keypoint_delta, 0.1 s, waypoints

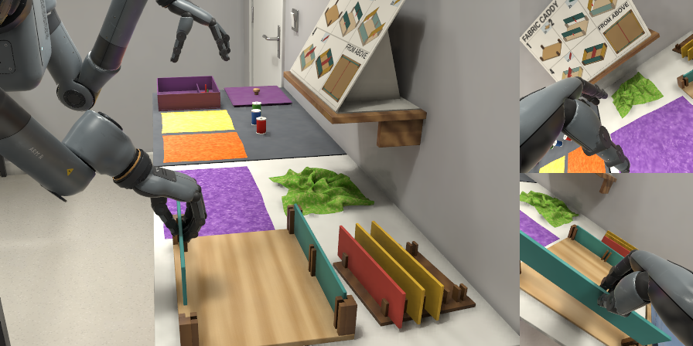R -135 441 820, 4 99 15, 96 -7 25, 0, tips 16 39 123, 24 56 125, 6 54 124, -13 53 121. L -139 233 1272, 0 100 0, -96 0 -27, 96, tips 17 13 122, 29 -106 123, 6 -107 125, -18 -107 121. Base. Camera 1416, 0 38 92, 100 0 0

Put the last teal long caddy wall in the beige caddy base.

R501512498500499502500499502t504530486i499482492m500492496r500497498 L500500500 B500500500
